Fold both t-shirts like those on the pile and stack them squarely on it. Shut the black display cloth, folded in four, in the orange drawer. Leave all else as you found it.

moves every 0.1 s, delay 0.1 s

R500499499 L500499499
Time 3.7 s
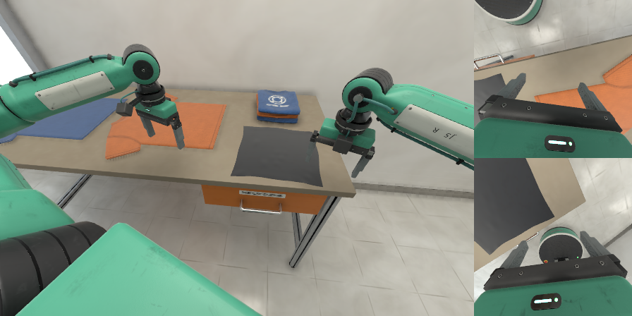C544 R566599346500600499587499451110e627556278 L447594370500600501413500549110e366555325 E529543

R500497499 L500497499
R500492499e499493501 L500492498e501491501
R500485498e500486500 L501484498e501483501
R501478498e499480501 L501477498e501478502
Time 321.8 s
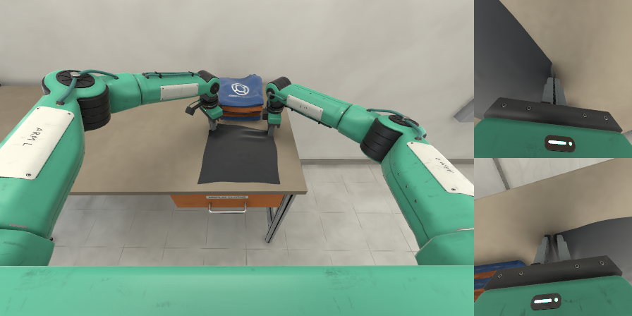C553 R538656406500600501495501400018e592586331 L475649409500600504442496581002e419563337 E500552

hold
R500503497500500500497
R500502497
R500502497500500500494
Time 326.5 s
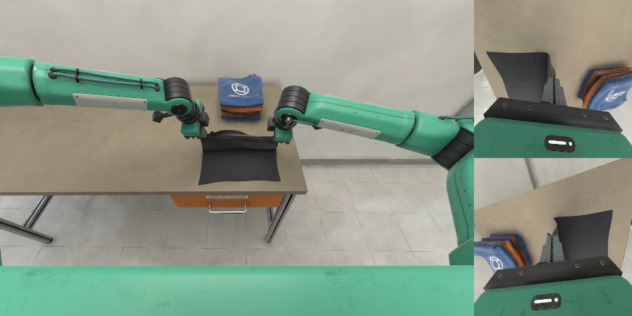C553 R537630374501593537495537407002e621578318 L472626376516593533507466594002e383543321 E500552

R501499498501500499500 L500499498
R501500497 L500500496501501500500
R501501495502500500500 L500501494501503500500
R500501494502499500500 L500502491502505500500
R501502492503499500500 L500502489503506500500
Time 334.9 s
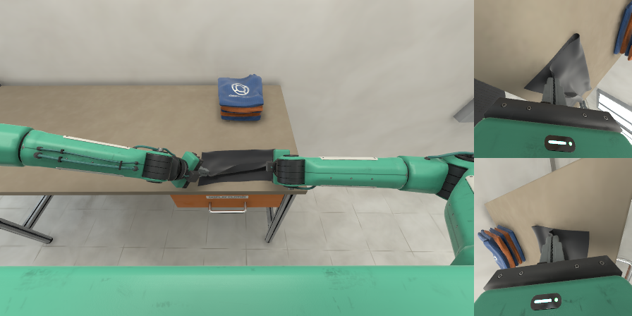C552 R536651361499575566500566425002e626594309 L473651351547577543556437554002e367564310 E500552

hold
hold
hold
hold
R500497501500501500510 L501497500501500500510
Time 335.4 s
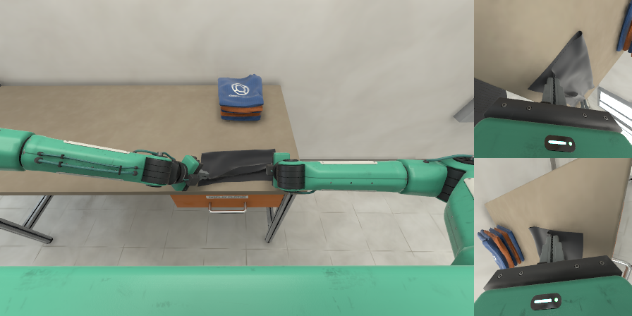C552 R536652359499575567500567425002e627595308 L473653350548577543556436552002e367565310 E500552

R500495503500501500519 L502495501501500500519
R500494503 L503494502
R500495503500500500509 L504495502500500500509
R500495503 L504495502
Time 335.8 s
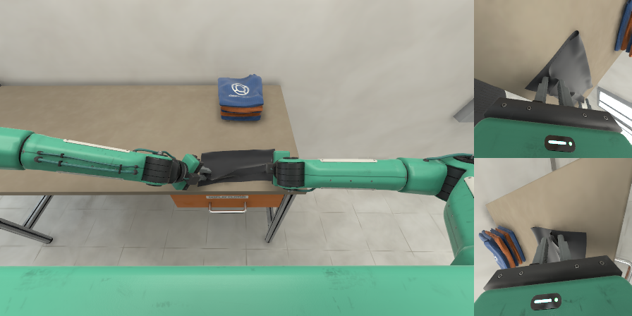C552 R536651360500575566499566425021e626594308 L474651351548577543556436552021e367565310 E500552

R500495503 L503496502
R500496501 L501497500
R500498497 L499498497
R500497493 L496498495
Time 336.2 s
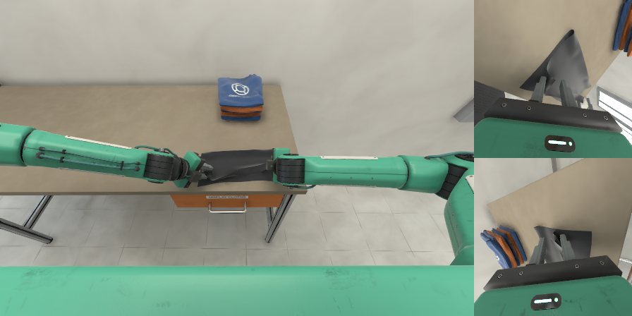C552 R536650362500575566499566425030e626593309 L475650352548577543556436552030e368564311 E500552

R500497491 L495497494
R500496492 L495496493
R501495493 L495495494
R501494495 L496494496
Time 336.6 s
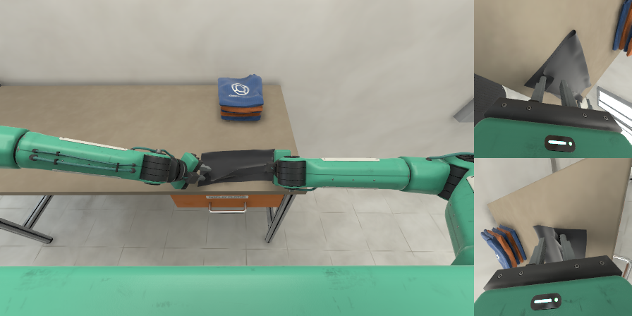C552 R536649359500575566499566425030e627594308 L473649350548577543556436552030e366563309 E500552

R500494496 L498494497
R500494498 L499493498
R500493498 L499493498
R500491498 L500492498e501490502
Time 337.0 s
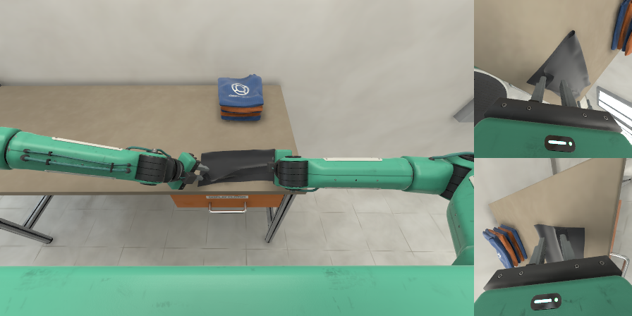C552 R536647358500575566499566425030e627593308 L472647349548577543556436552030e365562308 E500552

R500490498e500497501 L500491498e502489502
R500490499e499493504 L500490499e501490501
R500491499 L499491499e499493499
R500492500 L500491499e500493500
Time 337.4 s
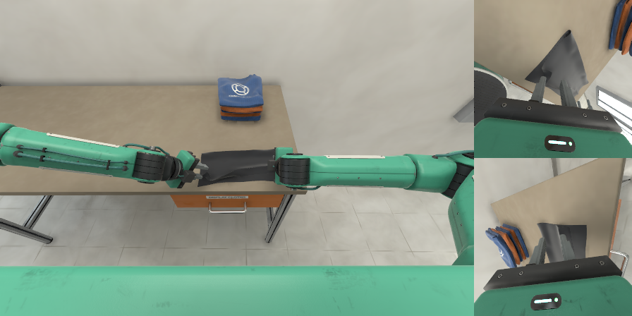C552 R536644357500575566499566425030e628591309 L471644348548577543556436552030e365558308 E500552

R500495499 L500494499e500496500
hold
hold
hold
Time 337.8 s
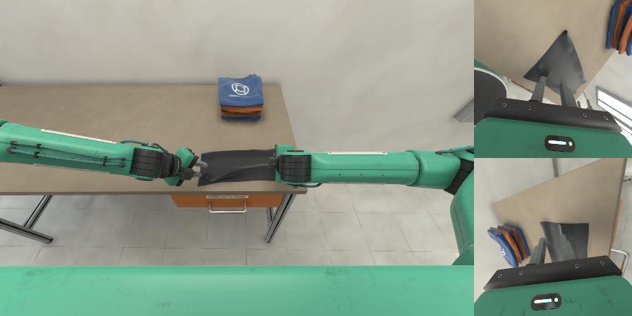C552 R536641357500575566499566425030e628589310 L471641349548577543556436552030e364556307 E500552

hold
R500500500499499500500 L501500499499500501500
R499500502497499500496 L502500500498500503497
R498500504495500500500 L503500502497500504500
R498500505493500499492 L503501503495500505496
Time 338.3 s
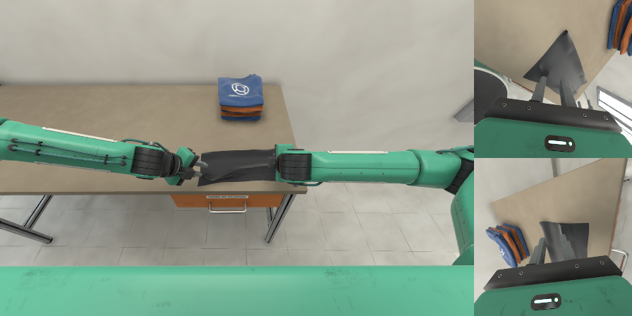C552 R536641358499576565500565424030e628589310 L472641349546578542557437553027e366555308 E500552

R497501507491500499500 L502501504494500507500e517485515
R496502508488500500496 L503501504493499509495e519492516
R496503508487500500500 L504503504491499510500e520495517
R496503508486500500496 L504504504491499510496e521496517
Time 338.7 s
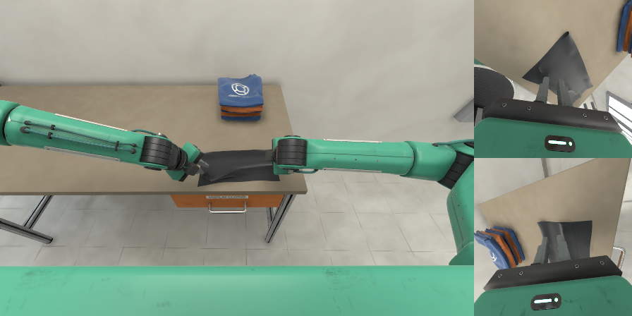C552 R535642361500584554500554416018e625587313 L473642351538585536563448558018e372550314 E500552

R496503507486500500500 L504503504491499510500e522493517
R496503507486500500496 L504503503491500510496
R496503505486499500500 L503504503491500510500
R497504504486499500500 L502505502491499510500
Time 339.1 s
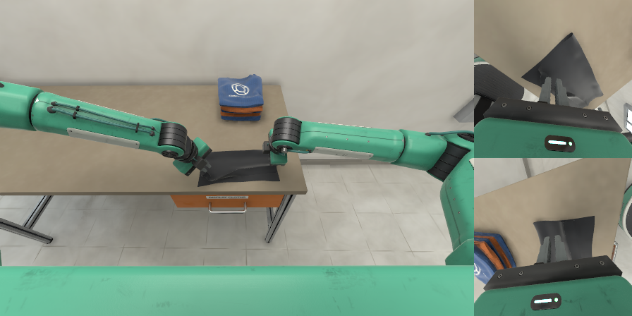C553 R533644364500592539500539408010e621585316 L474644352527593526567463564010e381547321 E500552

R497504503487500500500 L502504501491499509500
R498505503488500500500 L502504501492499508500
R498507502488500500500 L502506501492499508500
R498509502489500500497 L502509501492499508497
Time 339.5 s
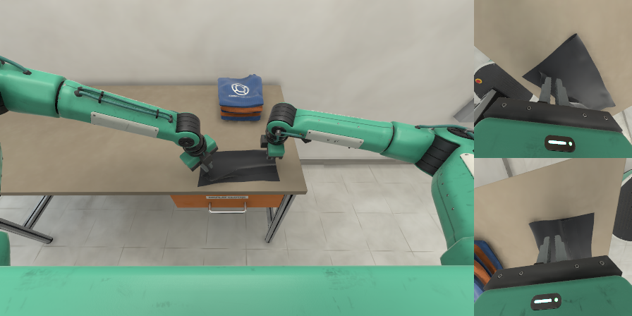C553 R532646366500598517501517402010e617585320 L475646354512599512571483568010e390545326 E500552

R499510502489500500500 L502510501492500508500
R499511501490500500497 L501510501493500508500
R499510500492500500500 L501509500494499506500
R499508499494500500500 L500507499495499505500
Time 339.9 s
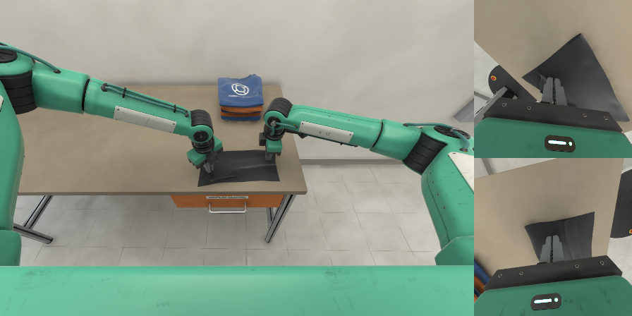C553 R531651367500600501501501400002e612586322 L476651354501600501572499570003e399547330 E500552

R499505499495500500500 L500505499497500503500
R500503499497500500500 L500503499498500502500
hold
L499500499500500501500
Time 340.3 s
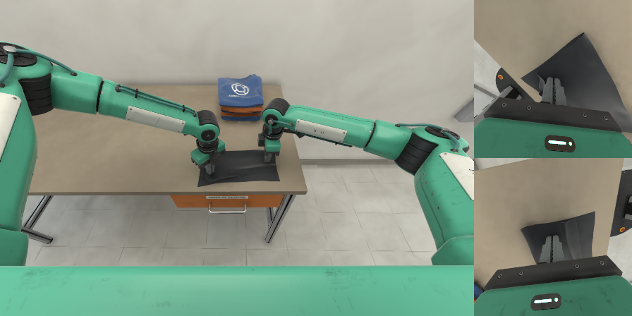C553 R531654367500600494501494400002e610588322 L476653354496600495571507570003e403549332 E500552

L499499499
hold
L500499499
hold
R500500499 L500500499
R500501499 L500501499
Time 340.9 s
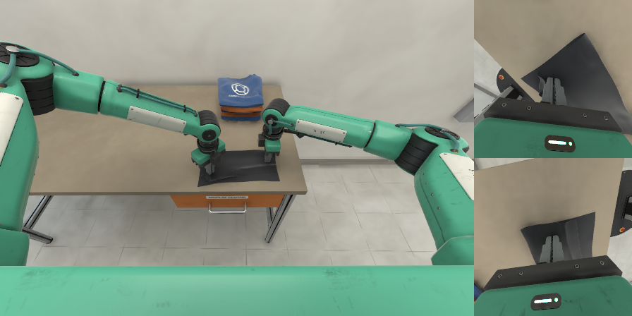C553 R531654367500600494501494400002e610588322 L476653354495600495571507570003e404549332 E500552

R500502499 L500502499
R500503499 L500503499
L500503499
R499501499
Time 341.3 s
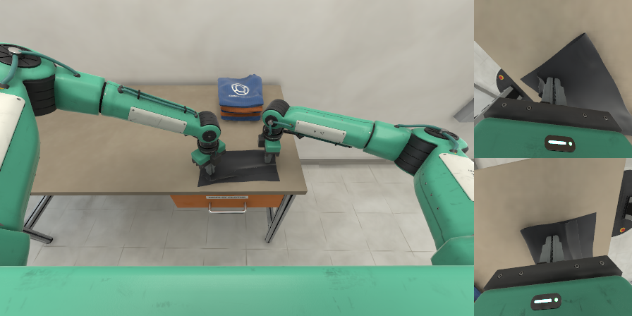C553 R531655367500600494501494400002e610589322 L476654354495600495571507570003e404550333 E500552

hold
R500501499 L499500499
R500500498500500500509 L499501498500500500506
R500500496 L498501497
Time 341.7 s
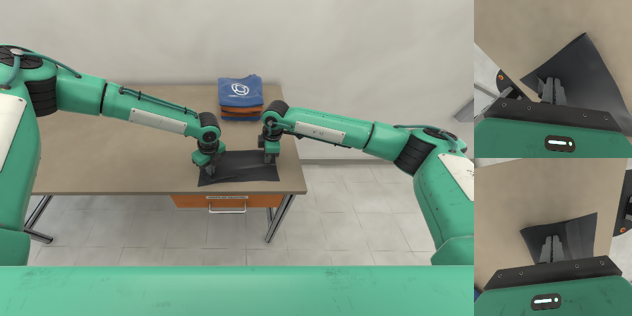C553 R531655367500600494501494400002e610589322 L476655354495600495571507570003e404550333 E500552

R500500494500500500510 L497501496500500500508
R500500494 L496500496
R500500494500500500509 L497500496500500500506
R500500494 L497500496
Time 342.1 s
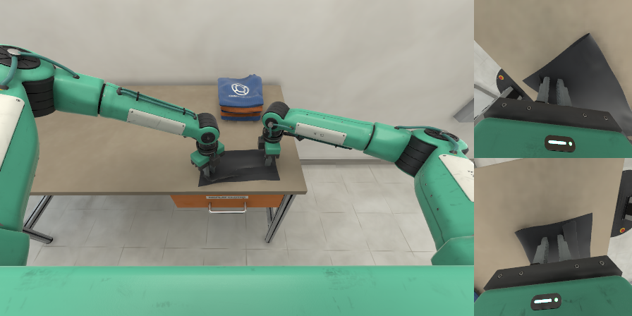C553 R531656366500600494501494400020e610589322 L475655353495600495571507570016e403550333 E500552

R500500494499500500508 L497500496500500500507
R500500493 L496500496
R500500493500500500509 L497500497500500500507
R500500494 L497500496
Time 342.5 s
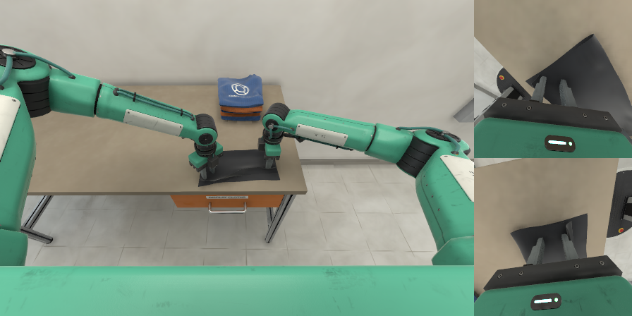C553 R531656364500600493501493400037e611589322 L474655352495600495571507570029e401550332 E500552

R500500494500500500509 L497500496500500500507
R500500494 L496499496
R500500494499500500508 L497500497499500500506
R500499493 L497500497
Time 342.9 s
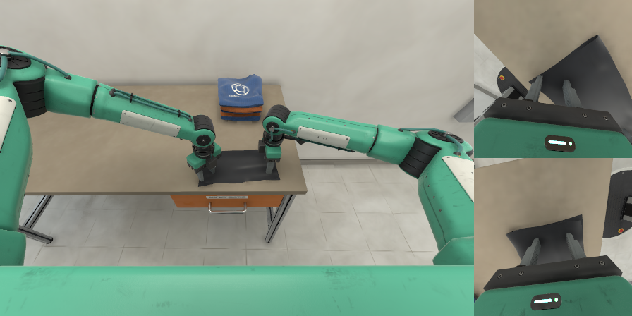C553 R531655362500600494501494400055e612589321 L473655351495600495571507570043e400550331 E500552

R500499493500500500509 L497500496500500501507
R500500494 L497499495
R500500496 L498500496
R500499497
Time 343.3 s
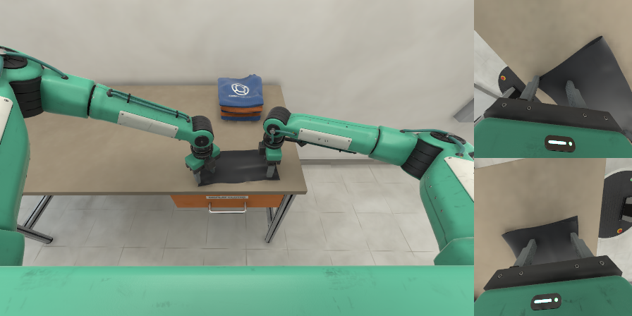C553 R531655359500600494501494400072e613589320 L472655350495600495571507570056e399549331 E500552

R500499498499500500500
hold
hold
R500498499 L499498499
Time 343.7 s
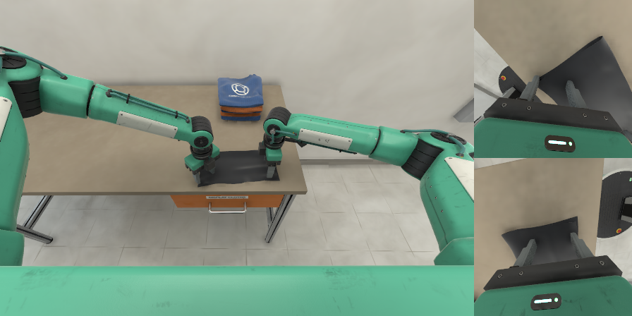C553 R531655359500600493501493400072e613589320 L471655350495600495571507570056e399549331 E500552

R500495499 L499495499500499499500
R500491499 L500492500
R500488499501500500497 L500488499501498499500
R500486499 L500486499502498499500
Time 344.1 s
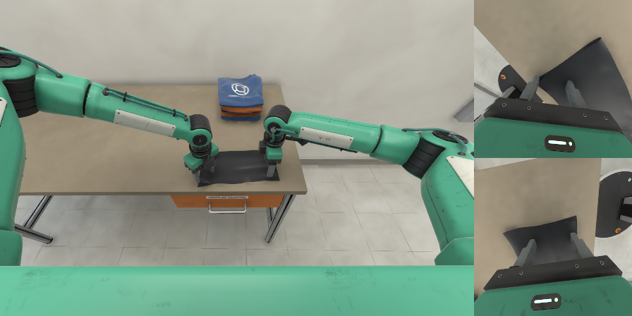C553 R531653358500600493501493400072e613589320 L471653350496600495570506571056e398549330 E500552

R501485500501499500494 L500486498503497498500
R500485500501496500500 L499488499505494498500
R499485500502493500496 L499490499507491498497
R499486501502491500500 L497491499508489498500
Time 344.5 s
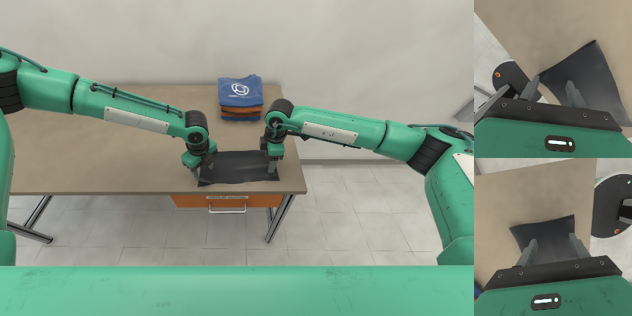C553 R531647359500600495505495400062e614586321 L471647350499600501565500576056e395546328 E500552

R499487502501491500496 L496491498509488498500
R498488502501491500500 L494491498510488497500e493493494
R497489503502490500496 L493492497510488497496
R498490503502490500500 L492494496510488498500
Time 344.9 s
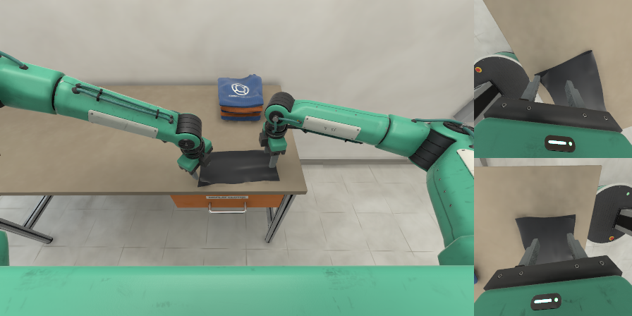C553 R531642360500600497518497402054e614583322 L469644349501599514551488585049e391542326 E500552

R498490504502491500497 L491495496510488498500
R498492503501492500500 L491496497509489498500
R497494503501493500500 L492497497507491498500
R498496502501495500500 L494498497505494499500
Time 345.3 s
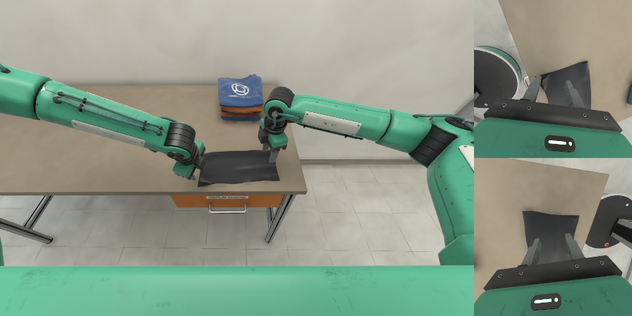C553 R530639362501600499531499405051e614581323 L466642348501596527536474590049e386542323 E500552

L496499497503496500500
R500499500500499500500
L500499499
hold
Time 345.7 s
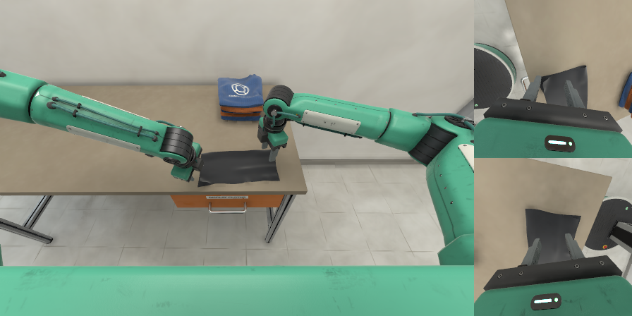C553 R529638363501600500534500406051e613580323 L464642347500595531531471591049e384543322 E500552

hold
B499499500
B493495500
B481488500
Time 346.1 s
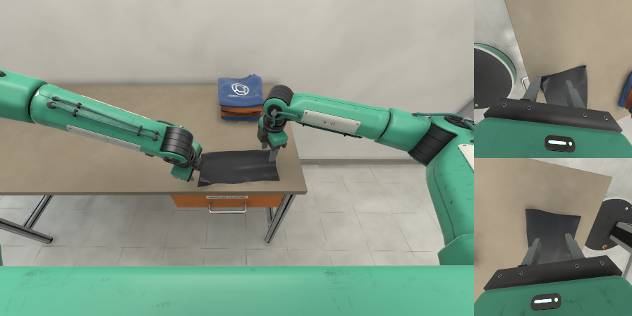C553 R529638363501600500534500406051e613580323 L464642347500595530531471591049e385542322 E500552

B468480500
R503496495501500501500 L503496495501500500500 B458473500
B452469501
B452469501
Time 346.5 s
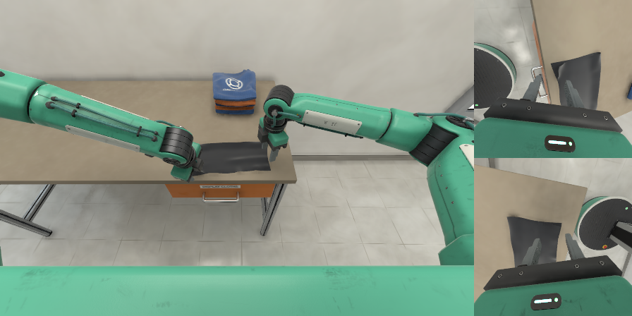C553 R530638362500600500534500406051e612580325 L465642347500595531531471591049e383542324 E500552

B457473500
B465478500
B478486500
hold
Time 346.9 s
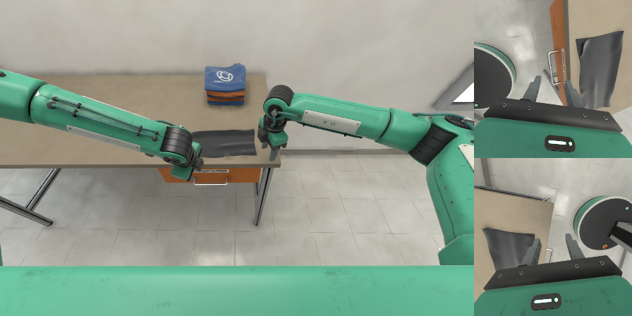C552 R529638363500600500534500406051e612580325 L464642348500595531531471590049e383543324 E500552

hold
hold
hold
hold
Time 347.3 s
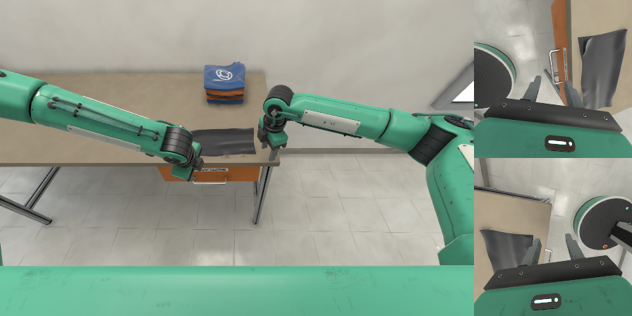C553 R530639362500600500534500406051e613580322 L464642347500595530531471591049e385543321 E500552

hold
hold
hold
hold
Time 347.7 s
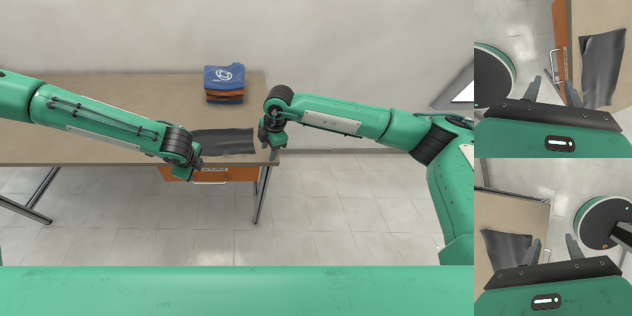C552 R529638363500600500534500406051e613580323 L464642348500595531531471591049e384543322 E500552

hold
L500500498501500500500
L501502498502499499500
L501503498503498499500
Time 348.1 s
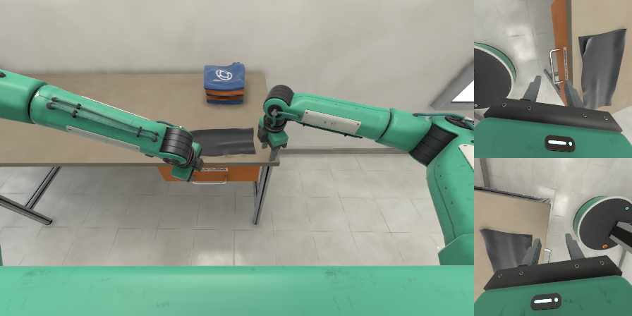C553 R529638363500600500534500406051e613580323 L464642347500595531531470590049e384543322 E500552

L501504498503498499497
L501506498504498499500
L501508498505497499500
L501510498506496499500
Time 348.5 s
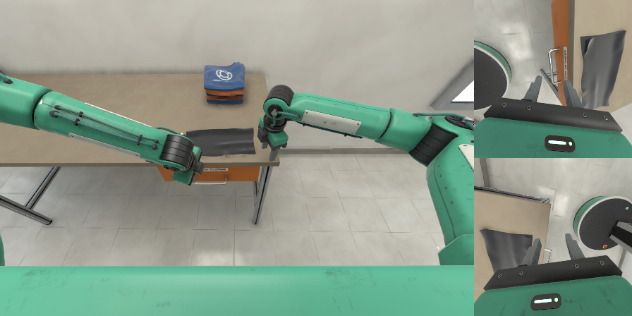C553 R529638363500600500534500406051e613580323 L465645347501593536527465590046e384545322 E500552

L502512498507496498500
L503513498508496497500
L503514498508496497496
L502515499508496498500
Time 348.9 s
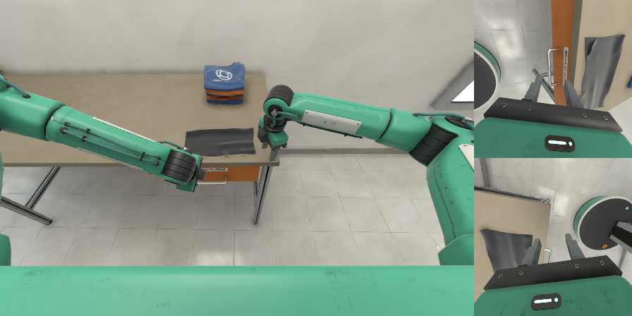C553 R529638363500600500534500406051e613580323 L465649347501590544521457588046e385553324 E500552

L502515500509495498500
L502516500509495498500e503531501
L502517500508496498500e498536497
L501517501508496498500
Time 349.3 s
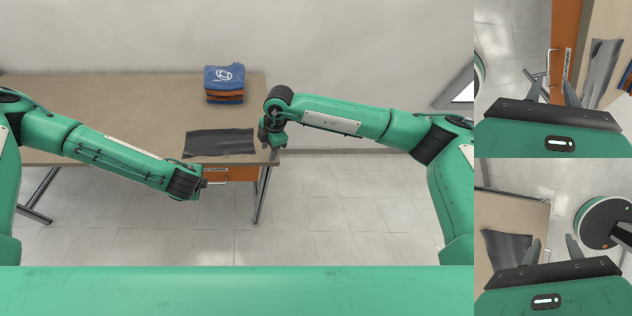C553 R529638363500600500534500406051e613580323 L467657347501583556513445582042e386563325 E500552

L501518501508496497496
L503519503508496497500
L502521504508497498500
L502523506508497498500
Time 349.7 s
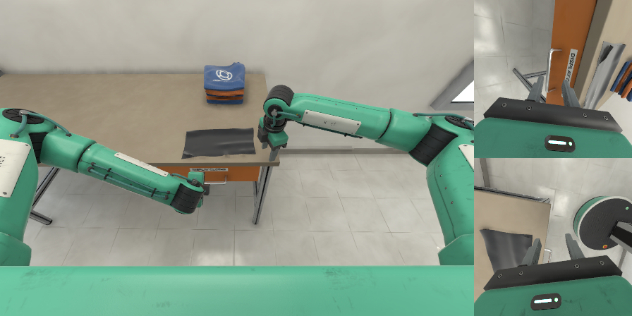C553 R529638363500600500534500406051e613580323 L467665348500576565506436576038e387576324 E500552

L502523508508498497500
L502522509508498497500e503527494
L501520510507498498497e500530490
L500518511504498499500
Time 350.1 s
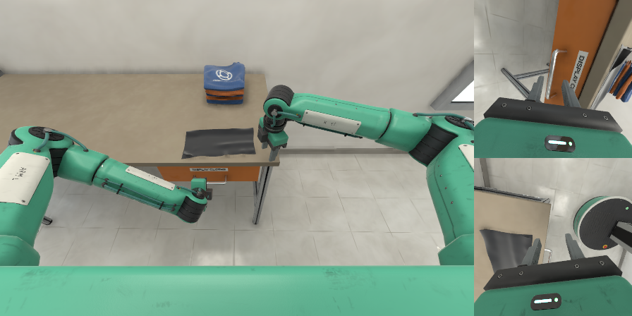C553 R529638363500600500534500406051e613580323 L468674351500570572502428570038e389587322 E500552

L500516513
L501514513
L500511512
L500508510
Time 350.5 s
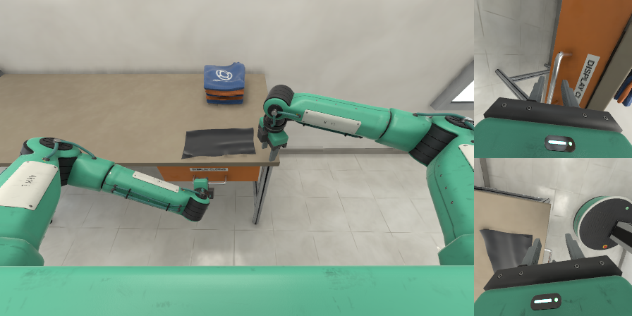C553 R529638363500600500534500406051e613580323 L468682357500567574500426567035e390594320 E500552

L500505508
L500504506
L500503505
hold
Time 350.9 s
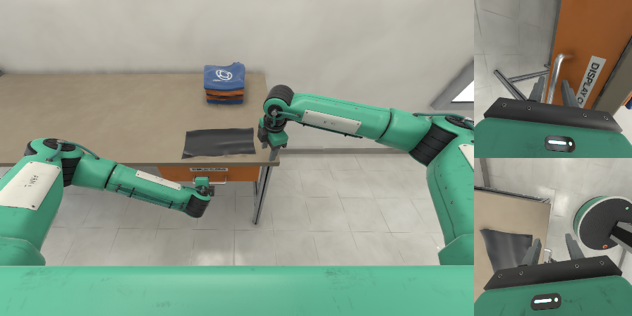C553 R529638363500600500534500406051e613580323 L468684361500567574500426567035e391595321 E500552

hold
L500499499
hold
L500499499501500500489
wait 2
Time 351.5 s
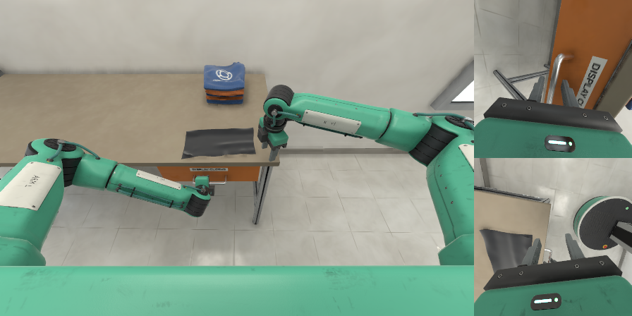C553 R529638363500600500534500406051e613580323 L468685362500567574500426567035e392595321 E500552

hold
L500499500500500500488
hold
hold
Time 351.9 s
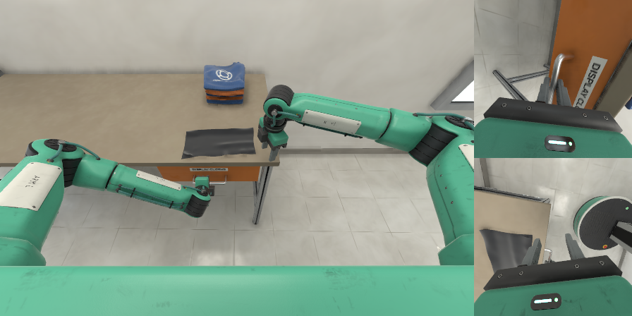C553 R529638363500600500534500406051e613580323 L468685362500567575500425567012e392595321 E500552

L500499499500500500488
hold
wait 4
L500499498
L500499495
